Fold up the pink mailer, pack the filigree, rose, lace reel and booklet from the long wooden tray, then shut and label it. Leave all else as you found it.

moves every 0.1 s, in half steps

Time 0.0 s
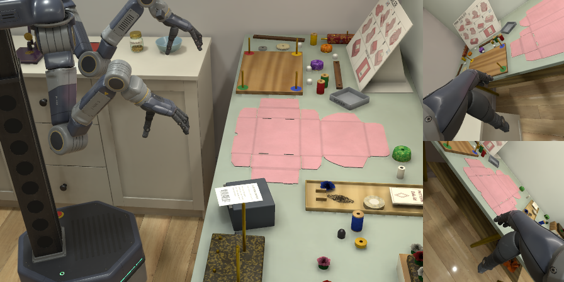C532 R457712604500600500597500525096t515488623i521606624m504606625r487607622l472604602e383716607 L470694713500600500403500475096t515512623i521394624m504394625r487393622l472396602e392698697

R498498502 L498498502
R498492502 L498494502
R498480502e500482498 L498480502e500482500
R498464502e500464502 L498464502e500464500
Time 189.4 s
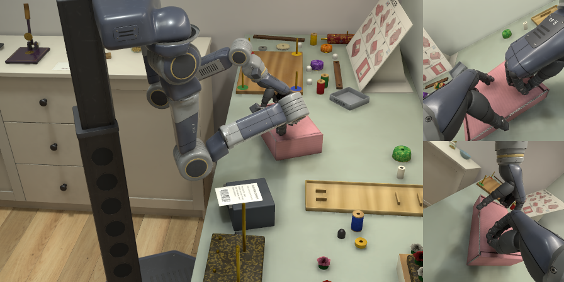C532 R545723613496597525512476596000t516543623i524551625m507550625r490541561l479540555e479705555 L545718632500599486401498488096t515510624i523397625m506398626r490460566l479461559e453705655

Rt502519492i497489496m499491495 L500496500m500497499
Rt503528486i495485493m498486492r500500497
Rr500501497l500500498
hold
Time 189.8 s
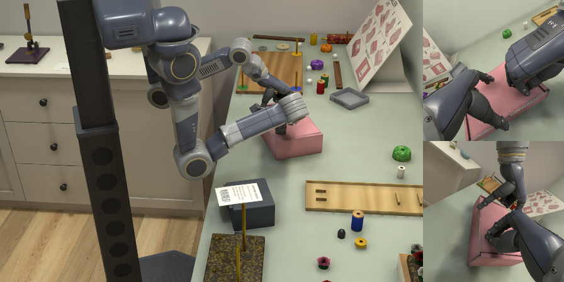C532 R546723613496597525512476596000t516546623i526547624m506548624r490542558l478541552e479705556 L545718632499599486401498488096t515510624i523397625m506396625r490460566l479461559e454705655

R498508498i493490495l500501498
Rr500501499 L498498498
Ri494488494 L499498496
Ri498483492
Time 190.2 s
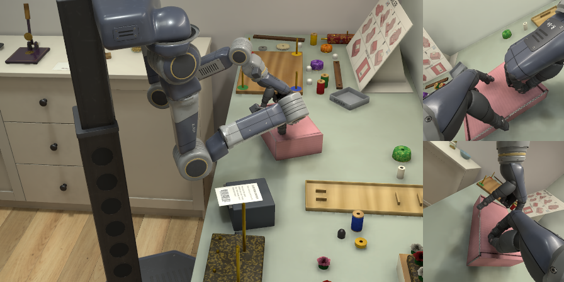C532 R545723613497597525512476596000t515546623i518553626m506548624r490543556l478542551e479705555 L545718632499599486401498488096t515510624i523397625m506395625r490460566l479461559e454705655

hold
L500500500
Ri495486494m498489494
R499498494505504505500t503524488i494489495 L497484504501500496500
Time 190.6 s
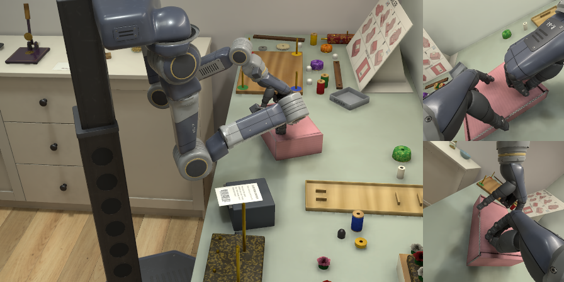C532 R546723613496597525512475596000t516546623i526548625m507548624r490543556l478542551e479705555 L545718632500599486401498488096t515510624i523397625m506395625r490460566l479461559e454705655

R497478490517508508500t502522489i494491496m498490495 L493456509499504492500
R500460488525510511500t501517492i495492496m498493496r500499500l500499501 L482442526500508488500t500492501i500503500m500505500
R502454486527512512500t501515493r500499501 L473444549500510484500i500503500
R504454488529512512500t501512494i499492496m498496497 L469458566500510482500m500505500
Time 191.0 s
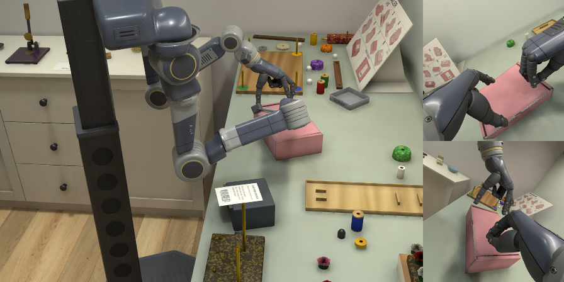C532 R546715611491590543522460589000t516547623i524551626m507548624r490542557l478541552e477705555 L542706640509599486401508494087t515503625i523403627m506400625r490460566l479461559e451705655

R507456491529512512500t500497499i500504500m500506500r500500503l501499504 L467474578500508482500t500496500m500505500
R513458494527512512500t499480502i502517501m501515501r500497505l501499503 L467486582500508484500t500496500i501497498m500505500
R515460494527512512500t499475503i501517501m500523502r500498507l501498506 L467488582500510484500i501494498m500505500
R519460492527512510500t498477502i500515499r500499503 L467488582500510484500t500496500i501491498m500505500
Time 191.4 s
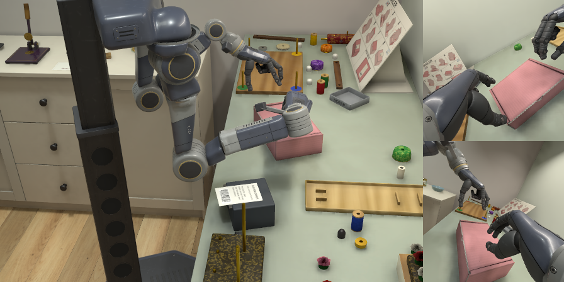C532 R549705610489578562534445576023t515528625i525566626m507566625r490540563l479539557e477705555 L536703658521597485402521501080t515499625i524404627m506405625r490460566l479461559e441705651

R519460494529512510500i498509499r500500502l500499504 L467488584502508484500t500496500m500505500
R519458496529512512500m499504500r500500502 L467486582502508484500t500496500m500505500
R517460496527512512500 L467486582500510484500t500496500m500505500
R513470496521510509500r500500502 L475490563500508488500t500496500m500505500
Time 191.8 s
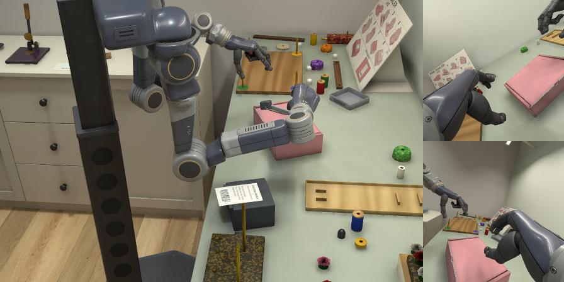C532 R553696610489563577545434560037t515521624i523573625m506573626r490540565l478539559e477705555 L529700676531593483406533507075t515495625i524398626m506412625r490460566l479461559e441705649

R506486497 L488496531t500496500m500505500
Lt500496500m500505500
Lm500505500
Lt499497500m501505500
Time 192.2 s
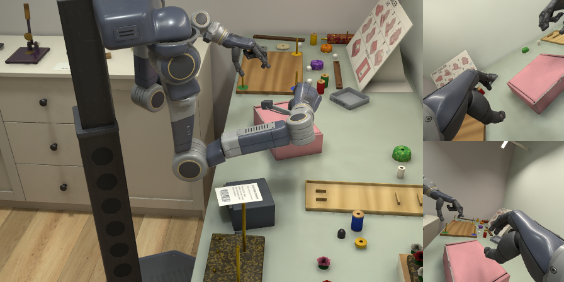C532 R554695610490561579547433558037t515520624i523573625m506573626r490540566l478539559e477705555 L529700678532593483406534508068t515491625i524398625m506418625r490460566l479461559e442705649

L498498498t499497500m501505500
Lt500497500m500505500
R496500501 Lt500497500m500505500
Lt500497500m500505500
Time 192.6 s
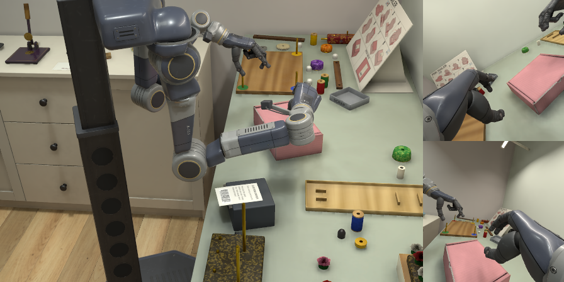C532 R554695610490561579547433558037t515520624i523573625m506573626r490540566l478539559e477705555 L529700678532593483406534508062t515487625i524398625m506424625r490460566l479461559e442705649

Lt500497500m500505500
Lm500505500
Lt500497500m500505500
Lm500505500
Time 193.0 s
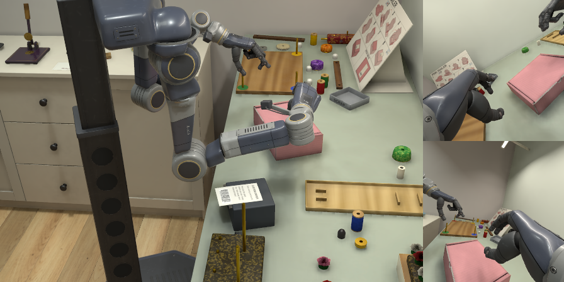C532 R554695610490561579547433558037t515520624i523573625m506573626r490540566l478539559e477705555 L529700678532593483406534508056t515484625i524398625m506430625r490460566l479461559e442705649

Lt500497500m500505500 B499501499
Lt500497500m500505500 B497501493
Lt500497500m500505500 B492501482
Lt500497500m500505500 B487502470
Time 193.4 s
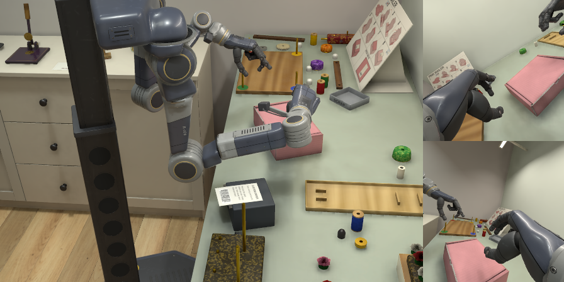C532 R552695606492561579549433556037t515520624i523573625m506573626r490540566l478539559e474705554 L530700675531593482406534511049t515481625i524398625m506436625r490460566l479461559e442705649

Lt500497500m500505500 B483503459
Lt500497500m500505500 B479504450
Lt500497500m500505500 B475505441
Lt500496500m500505500 B472506434
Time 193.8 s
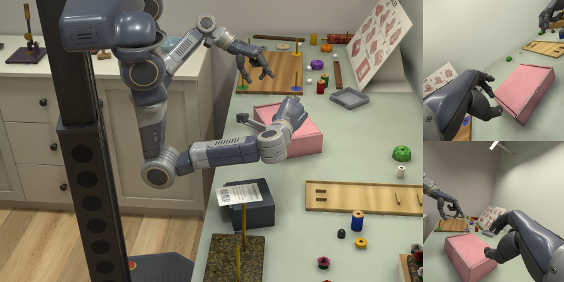C532 R542695587505561579557433548037t515520624i523573625m506573626r490540566l478539559e458705549 L531700658528593477410534526043t515478625i524398625m506442625r490460566l479461559e441705648

Lm500505500 B471507429
Lt500496500m500505500 B469507425
Lt500496500m500505500 B468507423
Lt500496500m500504500 B468507423
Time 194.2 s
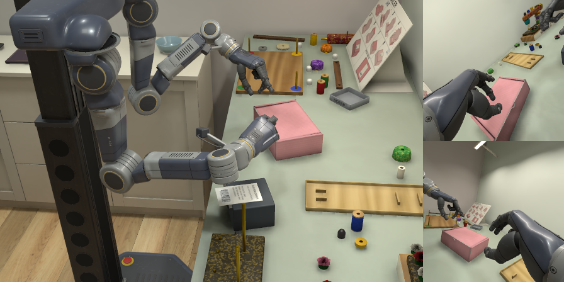C532 R523695564523561576567433533037t515520624i523573625m506573626r490540566l478539559e433705546 L528700636522593471418534546035t515473625i524398625m506448625r490460566l479461559e438705646

L498498500500500498500t500496500 B469507424
L498500502t500496500 B470507427
Lt500496500 B471506432
Lt500496500 B474505438
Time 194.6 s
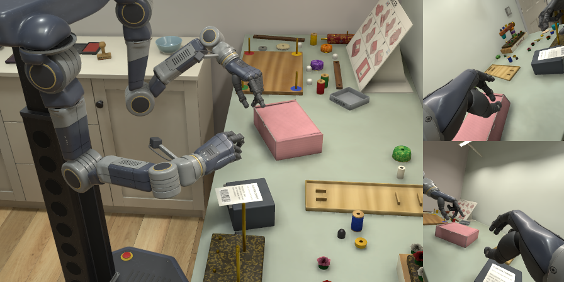C532 R503695548538561570572433520037t515520624i523573625m506573626r490540566l478539559e408705548 L522700618517593468429534561031t515469625i524398625m506450625r490460566l479461559e435705645

Lt500496500 B477505446
Lt500496500 B481504455
Lt500496500 B486503465
Lt499496500 B490502476
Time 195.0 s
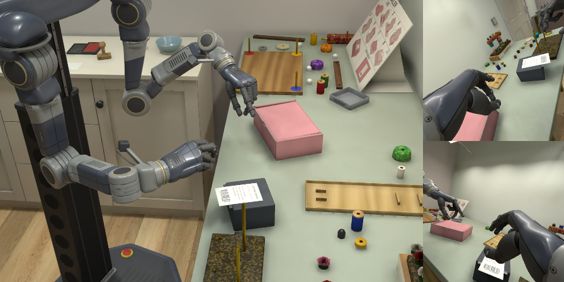C532 R485695539548561563574433509037t515520624i523573625m506573626r490540566l478539559e393705553 L515700605512593465439534571025t516464625i524398625m506450625r490460566l479461559e434705645

Lt499496500 B495501487
Lt500496500
Lt500496500
Lt500498499i499500500
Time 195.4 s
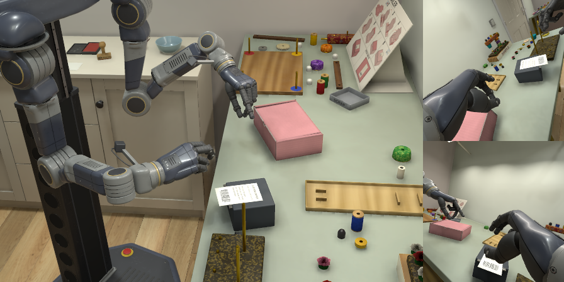C532 R484695538549561563574433508037t515520624i523573625m506573626r490540566l478539559e391705554 L515700604511593465440534572022t515460625i524398625m506449626r490460566l479461559e433705645

Lt501491497i499504501m499504498r500500499l500500499
Lt500497500i500501500m500500499r499500500l500500501
Lt500498500i500502500
Li501499499r500500501l500500501
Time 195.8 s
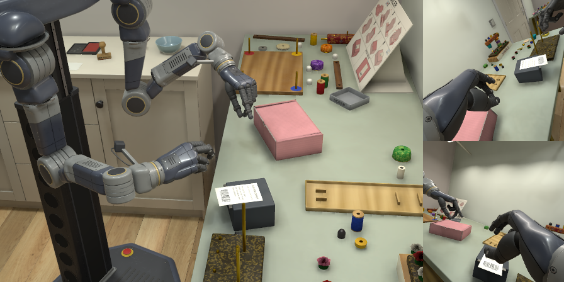C532 R484695538549561563574433508037t515520624i523573625m506573626r490540566l478539559e391705554 L515700604511593465440534572016t515458625i523405627m506448625r490460566l479461560e433705645

Li500497499m500501500
hold
Li500496498
Lt500495498i500494498m500503498
Lt501484493i500501500m499508495r500500497l500500498
Lt502479491i500504501m499511494l501500497
Lt500490496i500499500m499506497r500500497
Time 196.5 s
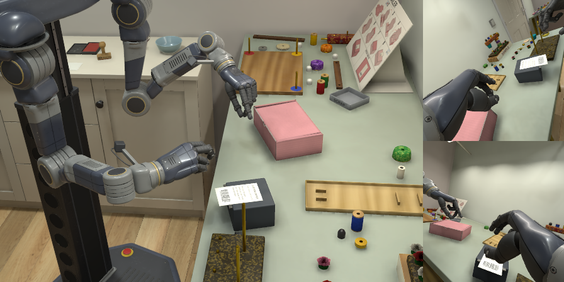C532 R484695538549561563574433508037t515520624i523573625m506573626r490540566l478539559e391705554 L515700604511593465440534572006t517451622i523408628m506450624r490460564l479461558e433705645

Lt498503501i501491498m500501500r500500497l501499497
Lt497508503r500500497
Lr500500497l500500498
Lr500499498l500500498
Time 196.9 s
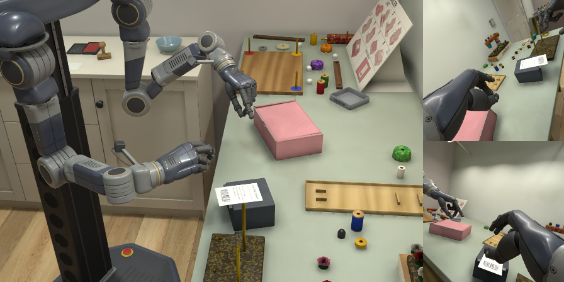C532 R484695538549561563574433508037t515520624i523573625m506573626r490540566l478539559e391705554 L515700604511593465440534572010t518451622i524399626m506453623r490460560l479460555e433705645

Lt497503501i500499500l500500499
hold
Lm500498501
Ll500500501
Lt498504501m499498501r500500501
hold
hold
Lm500498501
Lt498502501m501498501
hold
hold
hold
hold
hold
hold
hold
Lm500498501
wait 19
Lt498503500
hold
hold
hold
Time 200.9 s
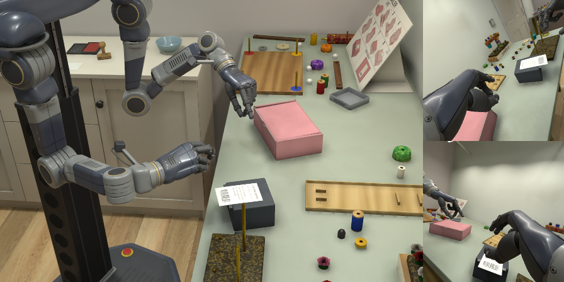C532 R484695538549561563574433508037t515520624i523573625m506573626r490540566l478539559e391705554 L515700604511593465440534572011t518452622i524400626m506452623r490459561l478460555e433705645

Lt498502501
hold
hold
hold
hold
hold
hold
hold
hold
hold
hold
hold
hold
hold
hold
hold
hold
hold
hold
hold
hold
hold
hold
hold
hold
hold
hold
hold
hold
hold
hold
hold
hold
hold
hold
Lm500499500
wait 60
R500546498
R503594494500498500500
R505612495
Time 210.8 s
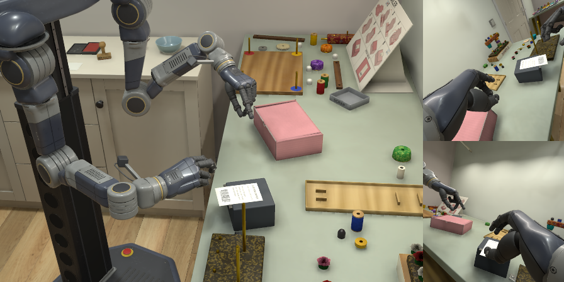C532 R485708538548561563574433508038t515520624i523573625m506573626r490540566l478539559e390705555 L515700604511593465440534572011t518452622i524400626m506452623r490459561l478460555e433705645

R513604496
R538574501
R562540506t500504500i500496500m500495500
R559516508t500512500i500488500m500487500
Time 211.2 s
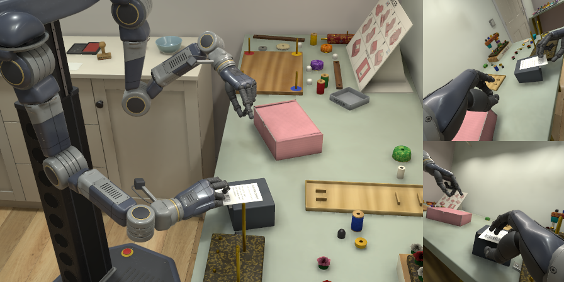C532 R495722538548561563574433508034t515522624i523571625m506571626r490540566l478539559e395705552 L515700604511593465440534572011t518452622i524400626m506452623r490459561l478460555e433705645

R543502508
R520496505t500511500i500488500m500489499
R504494501t500503500i500494500
R496494499500500500500t500503500i500496500m500499500
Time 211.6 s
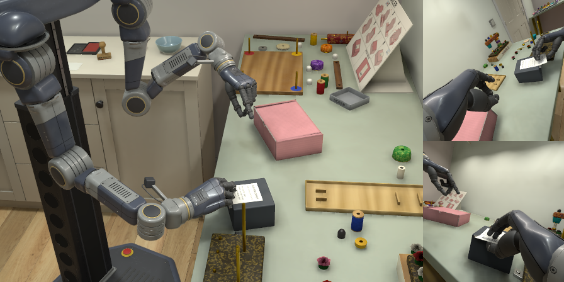C532 R499722538548561563574433508010t515533624i523558626m506558625r490540566l478539559e399704551 L515700604511593465440534572011t518452622i524400626m506452623r490459561l478460555e433705645

R494494499t500503500
R494496499t500502499i500498499m500499499
R494496499t501506498i500496498m500495498r500500499l501500499
R492496499t500501500i500499500m500499500r500500501l501500500
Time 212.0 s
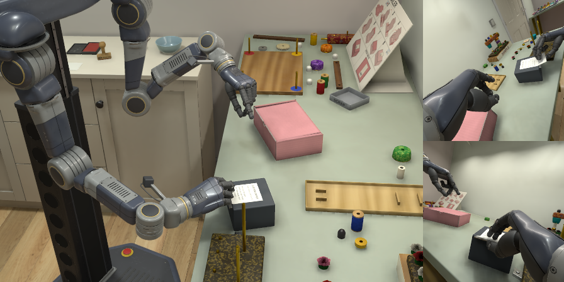C532 R498721538548561563574433508003t515537623i523555624m506556624r490540565l479539559e399704551 L515700604511593465440534572011t518452622i524400626m506452623r490459561l478460555e433705645

R492496501t500504500i500498500m500499500r500500499l500500499
R492496501t501507498i499497499m500497499r500500497l500500498
R494496499t501509497m500496498
R496498499t501506498i500497499r500500497l501501497
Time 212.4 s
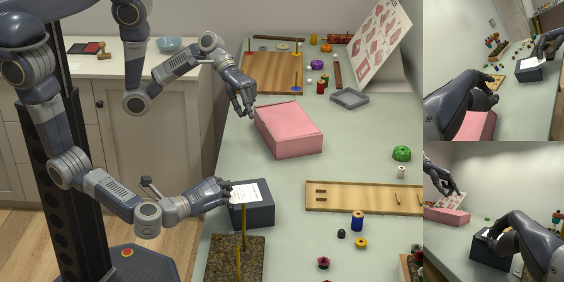C532 R497721538548561563574433508000t515541623i523553624m506557625r490540563l479539557e398704551 L515700604511593465440534572011t518452622i524400626m506452623r490459561l478460555e433705645

Rt500503499i500498500r500500497
Rt500503499i500497499m500495498l501501498
Rt500505498i499497499r500500497l500500498
Rt501506498r500500497l500500498
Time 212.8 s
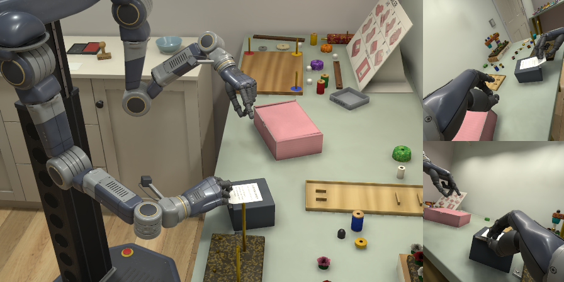C532 R497721538548561563574433508000t515541623i523553624m507557625r491540560l479540554e398704551 L515700604511593465440534572011t518452622i524400626m506452623r490459561l478460555e433705645

Rm499495498l500500498
Rr500501498l500501498
Rl500501498
Rr499501499
Rr499501499l500501499
hold
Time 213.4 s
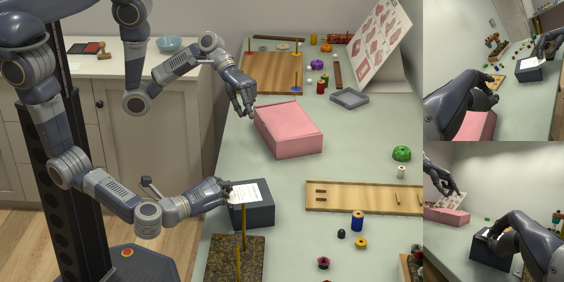C532 R497721538548561563574433508000t515541623i523553624m506557625r490542557l478542551e398704551 L515700604511593465440534572011t518452622i524400626m506452623r490459561l478460555e433705645

Rm500494497r500501499
Rr500501499
Ri499497499
Rr500501499
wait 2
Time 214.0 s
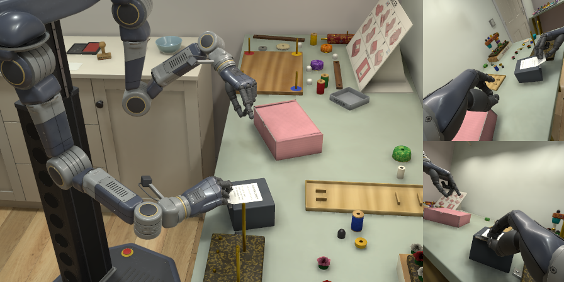C532 R497721538548561563574433508000t515541623i523553624m506556625r490543556l478542551e398704551 L515700604511593465440534572011t518452622i524400626m506452623r490459561l478460555e433705645

hold
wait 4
R494482499
R492462499
R486440498t500504499i500496499m500496499
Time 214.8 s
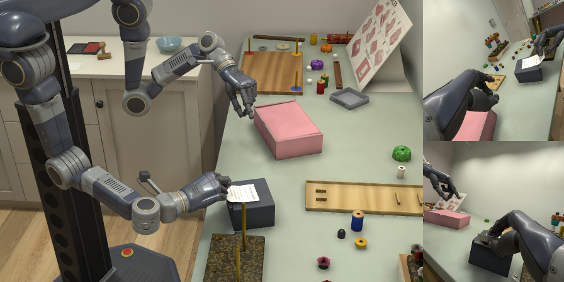C532 R496715538548561563574433508000t515542623i523553624m506554624r490543556l478542551e397705551 L515700604511593465440534572011t518452622i524400626m506452623r490459561l478460555e433705645

R484424498m500498500
R480412499t500505498
R480412499t500506498i499496498m500497499
R486444500
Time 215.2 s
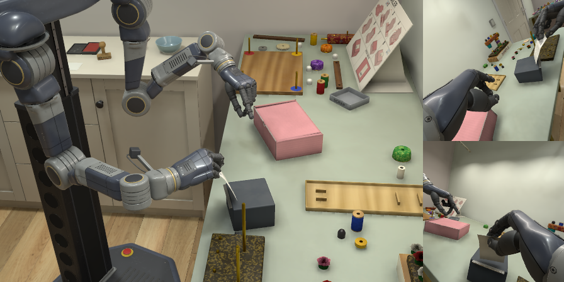C532 R492697538548561563574433509000t515541623i523552624m506554624r490543556l478542551e396705551 L515700604511593465440534572011t518452622i524400626m506452623r490459561l478460555e433705645

hold
R498498500
hold
hold
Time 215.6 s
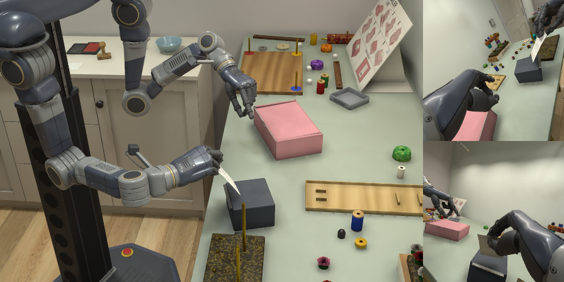C532 R492697537548561563574433508000t515541623i523552624m507554624r490543556l478542551e397705551 L515700604511593465440534572011t518452622i524400626m506452623r490459561l478460555e433705645

hold
hold
R498500498
hold
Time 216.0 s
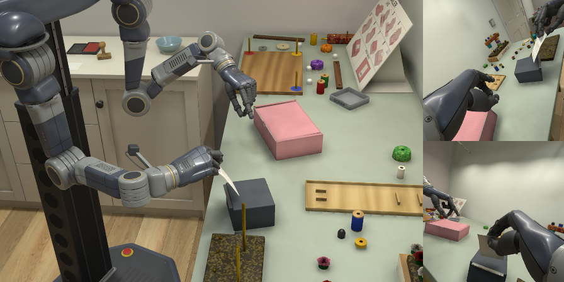C532 R492697537548561563574433508000t515541623i523552624m507554624r490543556l478542551e397705551 L515700604511593465440534572011t518452622i524400626m506452623r490459561l478460555e433705645

R498498500
hold
hold
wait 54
Rt500505499m499496498
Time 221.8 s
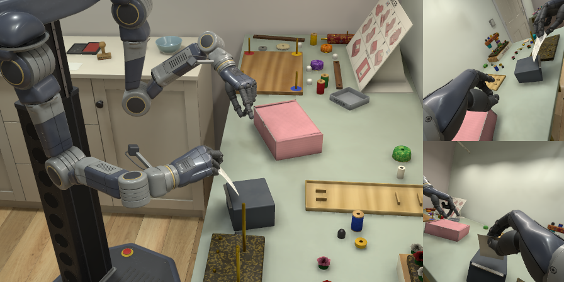C532 R492697537548561563574433508000t515541623i523552624m507554624r490543556l478542551e397705551 L515700604511593465440534572011t518452622i524400626m506452623r490459561l478460555e433705645

hold
hold
hold
hold
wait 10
